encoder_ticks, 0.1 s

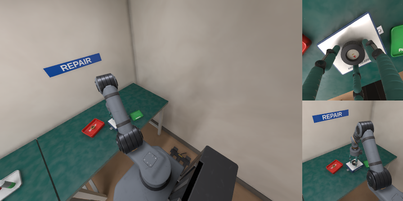R joints -1 19 45 100 -11 41 139, 586 -119 62, 0 0 -100, 22 -98 0, 67. Torso joints 770. Camera -6 106 809, 48 -55 -69, -76 -65 0
2036,2267,2555,3187,1924,2518,3625,67,770

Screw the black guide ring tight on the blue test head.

2065,2228,2553,3194,1925,2512,3425,67,770
